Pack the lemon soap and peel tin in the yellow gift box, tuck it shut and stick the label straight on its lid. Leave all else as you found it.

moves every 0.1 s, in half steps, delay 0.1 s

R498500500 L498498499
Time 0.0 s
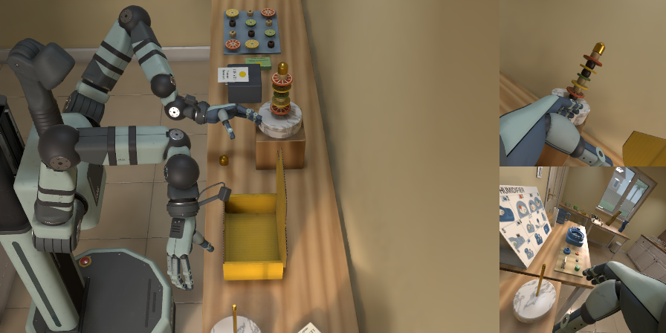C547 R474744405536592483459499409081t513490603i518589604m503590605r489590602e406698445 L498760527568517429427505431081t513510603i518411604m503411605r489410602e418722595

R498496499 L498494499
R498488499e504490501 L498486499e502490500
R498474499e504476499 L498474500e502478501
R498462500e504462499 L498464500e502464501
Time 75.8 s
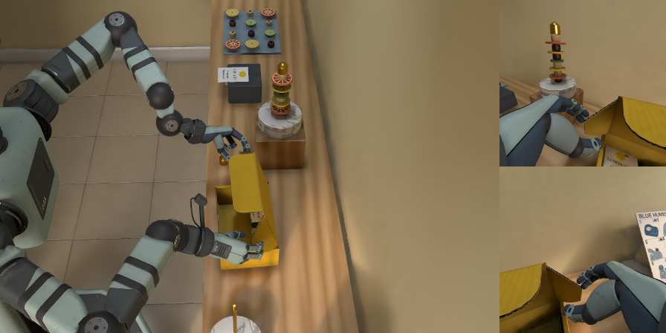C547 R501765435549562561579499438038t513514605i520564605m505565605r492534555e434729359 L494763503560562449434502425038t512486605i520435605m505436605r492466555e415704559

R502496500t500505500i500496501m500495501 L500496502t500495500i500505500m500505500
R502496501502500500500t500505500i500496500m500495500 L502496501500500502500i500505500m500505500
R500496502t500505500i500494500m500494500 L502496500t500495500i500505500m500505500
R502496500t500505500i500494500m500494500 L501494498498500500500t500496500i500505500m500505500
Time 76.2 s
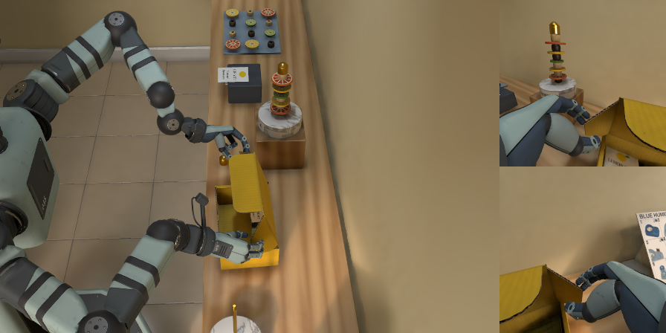C547 R502765435549562561579499438029t513518605i520560605m505560606r492534555e434729359 L495763503559562449434501425029t513482605i520440605m505440605r492466555e415704559

R502494500t500505500m500494500 L500496500t500496500i500505500m500505500
R502496500t500505500i500494500m500494500 L500496502t500495500i500505500m500505500
R500496500t500505500i500494500m500494500 Lt500495500i500505500m500505500
Rt500505500i500494500m500494500 L500498500t500495500i500505500m500505500
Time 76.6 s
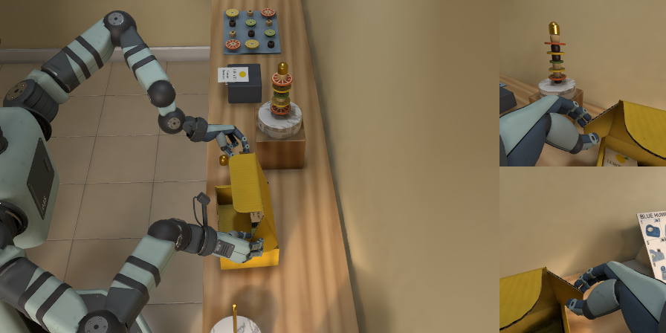C547 R503764435549562561579499438017t513524605i520554606m505553606r492534555e434728359 L495762504559562449434500425018t513477605i520446605m505446605r492466555e415704559

R498498500500502500500t499505500i500494500m500494500 L500498498t500495500i500505500m500505500
R498498500t499505500i500494500m500494500 Lt500495500i500506500m500505500
Rt500506499i500493499m500493499 Lt500495500i500506500m500505500
Rt500506499i500494499 Lt500495500i500506500m500506500
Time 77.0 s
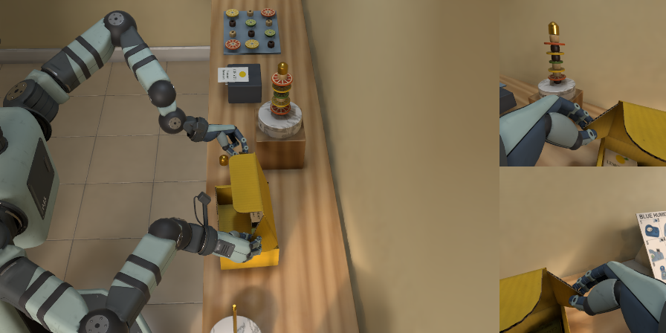C547 R503764435549562561578499437004t512530605i520547606m505546606r492534555e435728360 L496762503559562449434500425006t513471605i520452606m505452606r492466555e415704559

R496498501t500502500i500498500m500498499 Lt500495500i500505500m500506500
R493500506500504500500t501510497i499497499m499495497r500500499 L495500495500496500500t500497499m500501499
R488502511500510500500t502518493i498493497m499491495r500500498 L493500489502492500500t501490496i499505498m500504497r500500499
R483504521500516498500t503523489i497490495m499488493r500500497 L488504478502484500500t502482492i497508496m499508495r500500497
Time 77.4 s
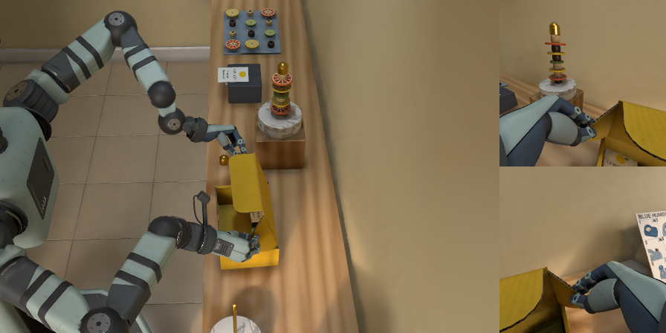C547 R503764436551562560577499436000t512532605i520543606m505544606r492534555e435728361 L495762503560562450436501423001t513469605i520457606m505455606r492466555e416704558

R479506530498518499500i497490495e542496578 L486504470502480500500t503477489i497510495m499511494
R480506536498516499500i497488495m500488494r500500498e544440594 L487502464501480498500i497510495m499509495
R482506535498516499500r500500498e533384607 L489502466503482497500i498510495m499507496r500500498
R485506531498516500500t501522490m503491495r500500498e518374615 L491504465503486497500t502477490r500500498e542486411
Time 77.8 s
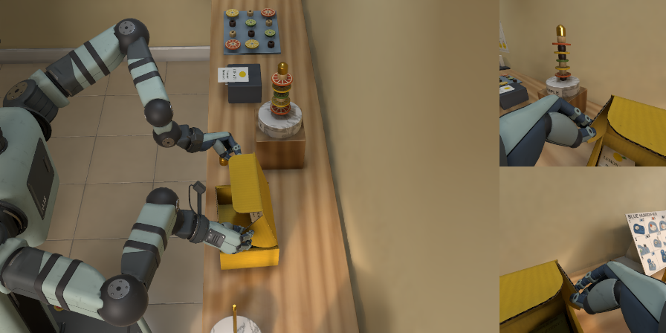C547 R499765441558561553569497427000t514532604i519545606m501541605r492534552e442724375 L493763498567562459447502416000t514469605i519457606m506458604r492466553e425701545

R486506528498514500500e503398613 L494504467502488500500t501477490m499506497r500500498e531484416
R491504521498510499500t498522490r500500498e496436581 L496502474502492500500
Re496472542 L497500480t498477490m500505498r500500498
Rt496522490i497484493m503493496r500501498
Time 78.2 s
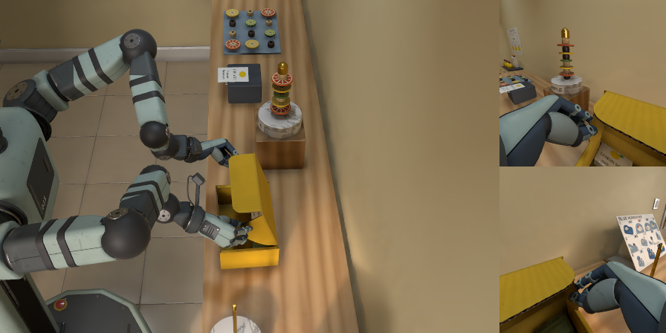C547 R498765444565561545561494421000t516532604i520547607m502540604r492534550e444703396 L493764495571562467454505411000t517468604i522453607m504459604r492466551e432698530

hold
Rt495522490 Lt496478490r500499498
Rt493522490i497484493m498492497r500501499
hold
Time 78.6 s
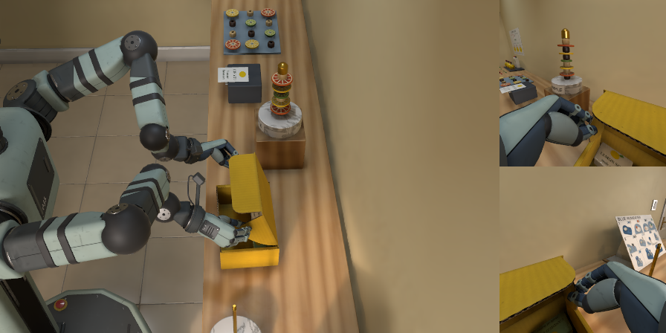C547 R498765444565562544560494420000t518531604i519545606m507543605r492535548e443702398 L493764494571562468455505411000t517468605i522453607m505458604r492465548e433698528

R492504510503494497500t491522490i497485494m497493497 L493504489497508497500t495478490i495515493m500504498r500499499
R484512512506490492500e502504500 L486512485496512491500e502504500
R476520512507486488500e502502508 L479520483495514487500e503502489
R474524511507486486500e500502518 L475524484495516487500t494479490e507502480
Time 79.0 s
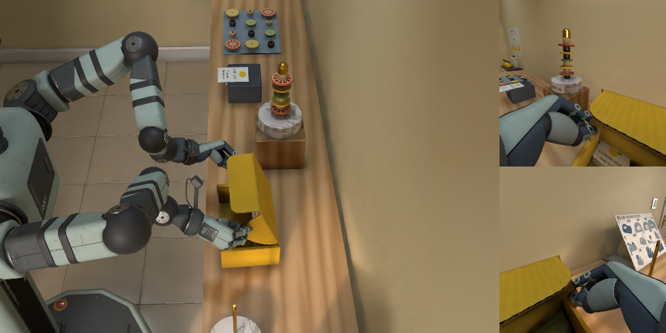C547 R497767444566559547561494421000t518531605i524546607m504541605r492535547e444702398 L492765494573559466453507412001t517468605i521451607m505457605r492464547e433699528

R476530510505484486500e503506528 L476530485497516486500e510508473
R478532512505484486500t490522490r499501499e502510534 L478532487497516486500t493480491e513514462
R478536512505484486500e502516541 L480536486497516486500e515518445
R480538511503486487500e500520556 L480540484497514488500e515512393
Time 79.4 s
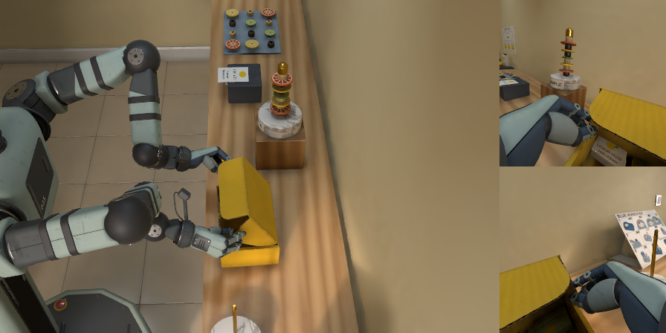C547 R493772443569550553565490425001t516531605i525547607m504542605r491536547e444703404 L488770494576550460448511415003t516468605i521449607m505456606r492464547e435700521

R482540509501486489500t491522490i491483492e492516582 L482542484500514490500t499478490i496518493m499509494e501512333
R482538509501486489500e478510611 L484536487503512489500e485528308
R487524507500488490500e470506604 L493520489502510491500e475532352
R498508507497490495500e481494554 L504502491503510495500
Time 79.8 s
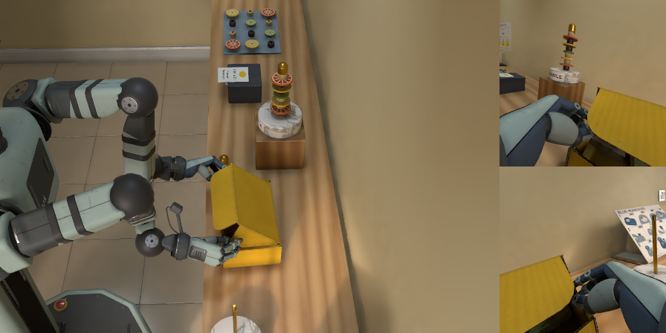C547 R491779444570542558568486428004t513530605i524550607m504544606r491536547e442707421 L485778493578543455445514418004t517469605i522447607m505459603r492464547e436704491

R508496508496492501500i492479491m500491495e494476501 L513492493e495474505
R515490509495494505500e498462476 L519484493503506503500e498452540
R519484510495494505500e497454470 L523478492503506505500e493438547
R517480512495492505500e496454466 L523474492505506505500e489438546
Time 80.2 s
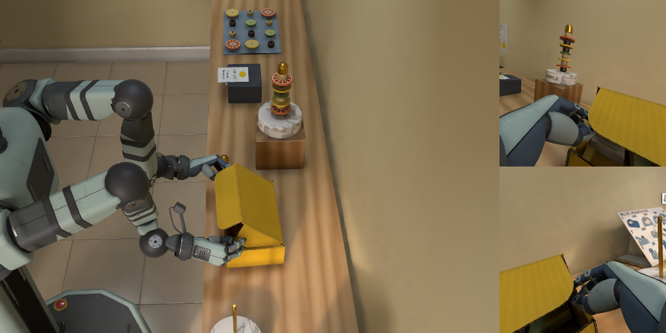C547 R495777444570543557568484429004t512530605i524550607m504543606r491536547e439704425 L489776494578544455444516419003t518470605i522448607m505460602r492464547e434702486

R513480511497492505500t497513495i495488496m500496498e496460468 L518476491t498487496i498511497m500503499e489452538
R506484509497494503500t499501500i500499500m500500501e495470479 L510482491502506501500t499499500i500501500m500500501e490468527
R501490506t500499500i501500500m500501500 L504490493t499501500i501500500m500499500e495480522
R499498502t499499500i501501500m500501500 L499496496t498501500i500500499m500498500e501492520
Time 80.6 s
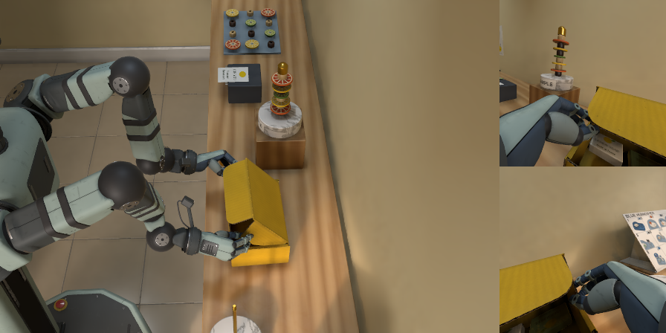C547 R498774445568546557569484430006t513529605i523551608m504544606r491536547e439697420 L493772493576547455443516419005t520470605i521446608m505460603r492464547e433693495

R498500499t499499500m500502500 L498498500500502500500t498501500i500500499m500498500e502496516
R497502497t499499500i499500499 L498500500t499501499m500498500e500498508
R497500495t500495500i499503499m500505500 L496500501t499505499i499497499m500495500
R497498495t500493499i499507498m500510499r500499504 L497498503t497507500i499496499m500490502r500501504
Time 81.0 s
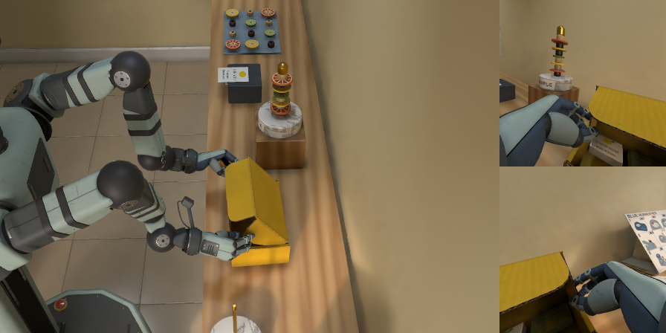C547 R498774444567547557570484431009t512528605i524554607m504545606r491536547e439696419 L493772494575548455442516420008t518471605i522444607m505458602r492464547e433692498

R497498495t501491499i497508497m500512499r501497505 L497498503t496509500i499494498m500486503r500502505
R497500495t500493500i497505499m501511500r501498506 L495500503i498495497m500487502r500502506
Rt500496500r500499505 Lt497504500i498498498r500501505
Rt500499500i499500500r500500504 L496500501
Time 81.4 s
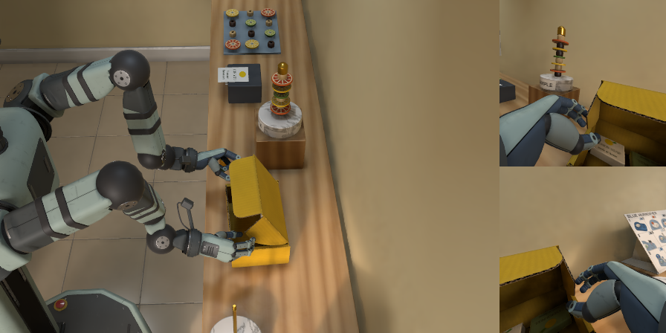C547 R498774444567547558571484431028t512519605i521561605m505558605r492534552e439696418 L493772495575548454442516420027t515480605i520437605m505443605r492466552e432691499

R498498499i499499500 Li499502500r500500502
hold
Li500503500
hold
Li501503501m501499501
Li501503501
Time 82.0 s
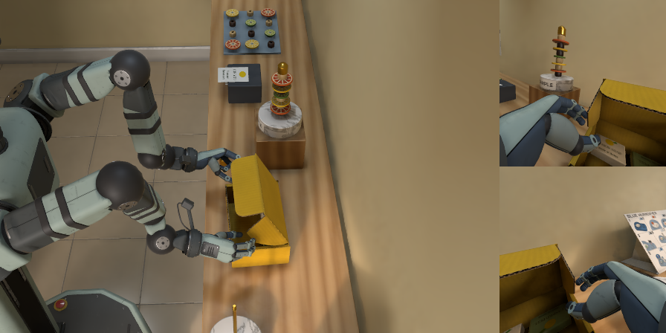C547 R498774443567547558571484431028t512519604i520560605m505560605r492534555e439696418 L493772495575548455442516420029t513481605i519439604m505441605r492466555e432691499

L495500497i501503500
Li500503500
hold
Li500502500
hold
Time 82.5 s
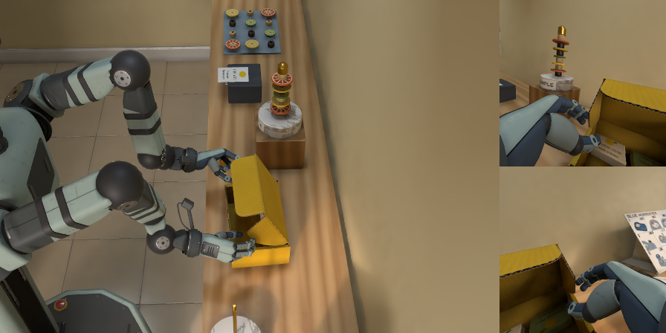C547 R498774443567547558571484431028t512519604i520560605m505560605r492534555e439696418 L493772495575548455442516420028t513481605i520441605m506440606r492466555e433691499

R496500499500498500500t500499500i500501500m500501500
R499498486496492499500
R503498470491486498500
R502496475493488498500e498480474 L497498497
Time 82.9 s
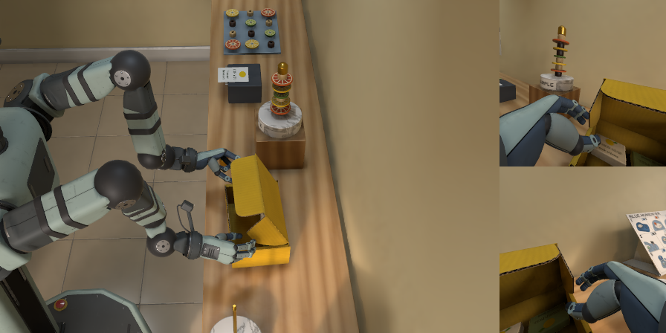C547 R499774442565548559573482434030t512518604i520561605m505560605r492534555e438695418 L493772495575548454442516420028t513481605i520441605m506440606r492466555e433691499

Re509496446 Li500501500
Re515510430
Re514516431
Re510516434
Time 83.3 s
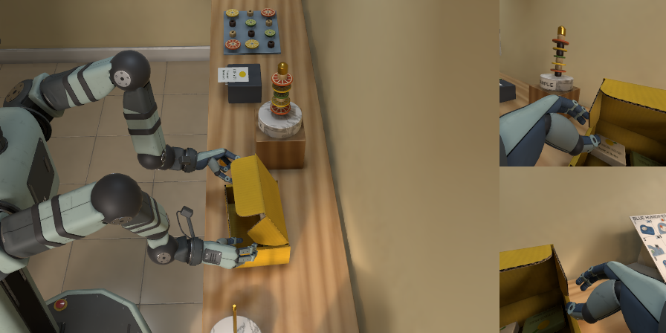C547 R499774439563549560575480437030t512518604i520561605m505561605r492534555e440693408 L493772495575548455442516420028t513481605i520441605m506440606r492466555e433691499

R496496501e507520438
Re504520441 Li499500500
Rt500499500i500501500m500501500e502520450
R500500492495490497500t500497500i500503500m500503500e493480504
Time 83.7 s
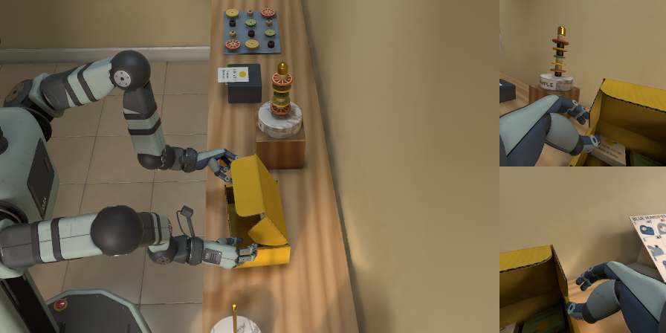C547 R499774439563549560575480437030t512518604i520561605m505561605r492534555e441697393 L493772495575548455442516420028t513481605i520441605m506440606r492466555e433691499

R503500479489482497500e481440579
R508494465484476494500e474436634 Li501500500
R514486472482472492500t500497500i500502500m500502500e473472655
R522474490477466491500t500497500i500503500m500503500e477508638
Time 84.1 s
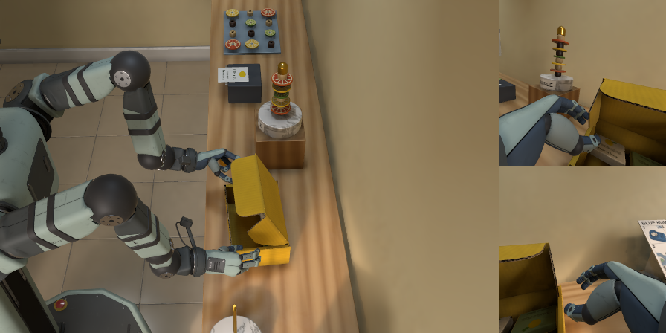C547 R500774434557552564582472450036t512516604i520564605m505563605r492534555e438689405 L493772495575548455442516420029t513481605i520441605m506440606r492466555e433691499

R526468506475462490500e490530591
R526470512475458490500t500496500i500504500m500504500e506532533
R526470512473456490500t501497500i500502500m500502500e517524487
R526472512473456490500t501495500i500505500m500505500e519512460
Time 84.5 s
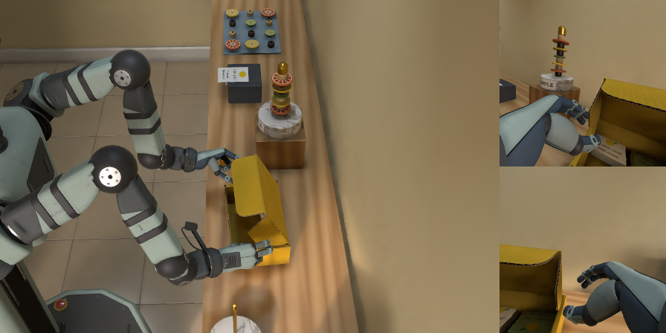C547 R505768436542562567589460481043t512512604i520567605m505567606r492534555e435693425 L493772495575548455442516420029t513481605i520440605m506440606r492466555e433691499

R527472516472454488500t500498500i500502500m500502500e519506444 Li500500499
R530472519468448487500t500495500i500504500m500505500e517508446
R532472519466444486500t500498500i500501500m500502500
R534474520463444484500t500495500i500505500m500505500 Li499501500
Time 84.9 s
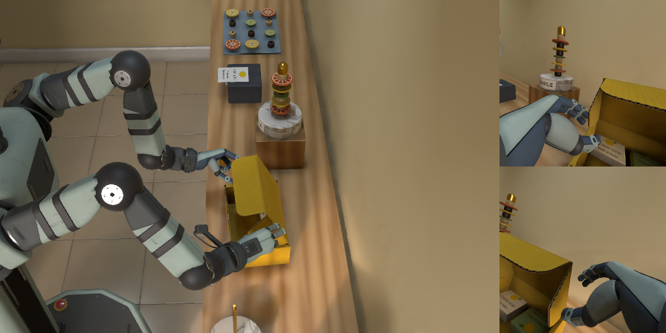C547 R511763440525574563585452522051t513508604i520571605m505571606r492534555e439694416 L493772494575548455442516420029t513481605i520440605m506440606r492466555e433691499

R524482521466450488500t500498500i500502500m500501500
R503490522473460490500t500495500i500505500m500504500e515524476
R488498517482472492500t500498500i500502500m500502500e507510478 L495500512502504500500t500501499i500499500m500498499
R481500513490482494500e502502485 L496500532508512498500t500501500
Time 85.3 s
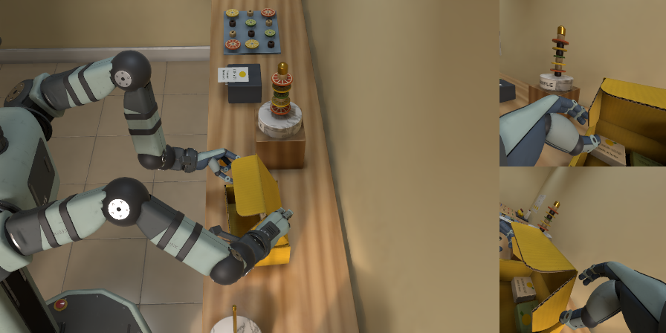C547 R514761444512585551567455559059t513504604i520575605m505575606r492534555e442699411 L493772495575548454442516420029t513481605i519440605m506440606r492466555e433691499

R478502510495488495500e502500491 L496498549512518497500m500499500
R482502509e502502493 L498492542510514498500e485486458
R491502504500498500500 L499492519e496486516
Le502486565
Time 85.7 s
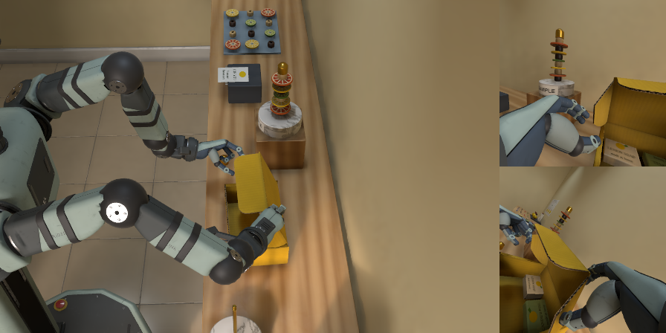C547 R511762445510586549562456565060t512503604i520576605m505576606r492534555e441698409 L493772503571550451435522428031t513482605i520439605m506439605r492466555e430688493

Le503490580
Le500496582
Rt501499500 Le500502581
L496496499e497508579
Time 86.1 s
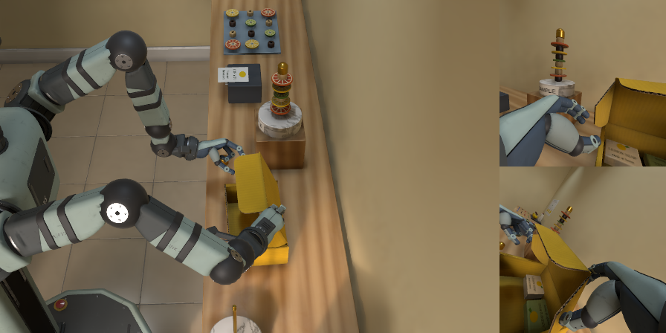C547 R511762445510587549562456565060t512503604i520576605m505576606r492534555e441698409 L493772503571550451435521427031t513482605i520439605m506439605r492466555e430686509

Rt502500500 L498496499e496514575
Le494522576
Le492530576
Le490534575
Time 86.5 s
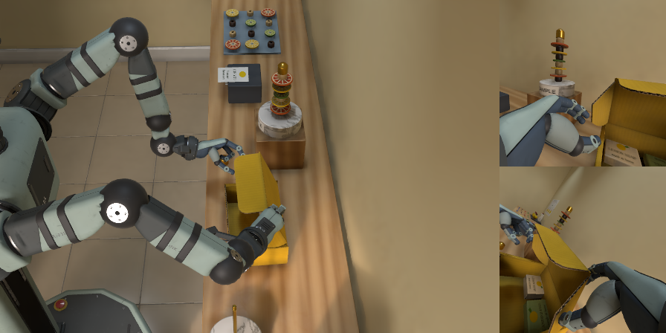C547 R511762445510586549562456565061t513503604i520576605m505576606r492534555e442698409 L492772503571550451435521427031t513482605i520439605m506439605r492466555e428688526

Le486542576
R496498499500498498500t501503500i500498500m500498500 L500498506502504500500t500502500i500498501m500498500e486538561
R492500502499494496500t500504500 L500496527510514498500t500503500e497506513
R491502504501492496500t500512500i500495500m500495499r500500499 L504490542517524496500t500501500i500499500m500499500e506482474
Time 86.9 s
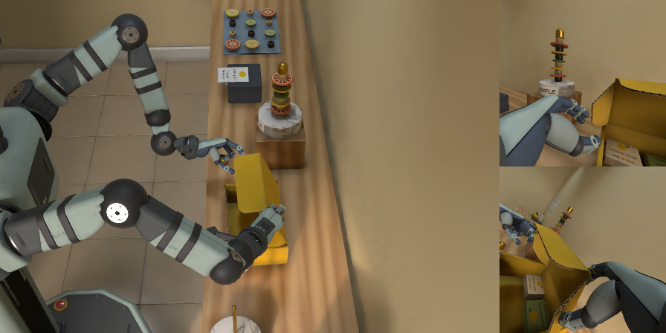C547 R511762445510587549561456566059t513503604i520575605m505575606r492534555e441698409 L493772504570551450433522429033t513483605i520438605m506438606r492466555e425695541

R492502502501494498500t501518499i500492500m500492499r500500497 L508478525523532494500t500503500i500497500m500497500
Rt501513499i500494500m500494499 L514472499525536494500t500500499i500500499m499500500
Ri500493500m500495500 L516470484525538494500t500504500i500497500m500497500
Ri500494500m500496500r500500498 L516470482525538494500t500501500i501500500m500499500
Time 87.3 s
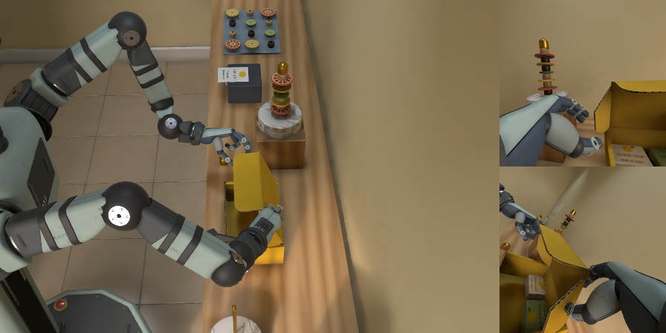C547 R510762446510586550558454568039t513517604i520569605m505568605r492534553e442699409 L495768507560558444420535451036t513485604i520436605m505436606r492466555e426691536

Rt500500501r500500498 L518470481525538494500t500504500i500496500m500496500
Rr500500498 L522472480527540493500t500501500i500499500m500499500
Rm500499500r500501499 L528476481532544494500t500504500i500496500m500496500
Rm500499500r500501500 L535478483535550493500t500501500i500499500m500499500
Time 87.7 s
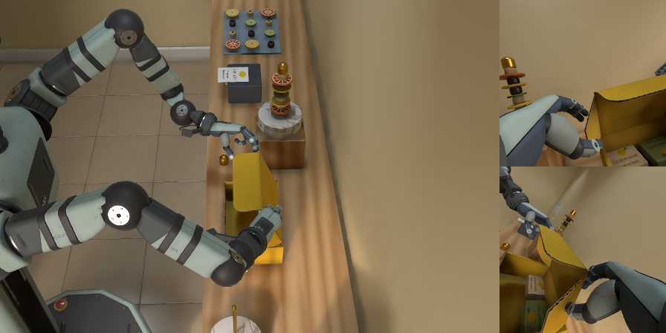C547 R510762446510586550558454568035t513518604i520566606m505564605r492534550e442699409 L499763503546567441412545483042t513488605i520433605m505433606r492466555e425687533

Rt500499500r500500501 L541480482537554493500t500504500i500496500m500496500
Rr500500502 L539484482537556493500t500501500i500499500m500499500
Rr500499502 L524490482533548494500t500504500i500496500m500496500
Rr500500502 L507496480527538493500t500501500i500499500m500499500
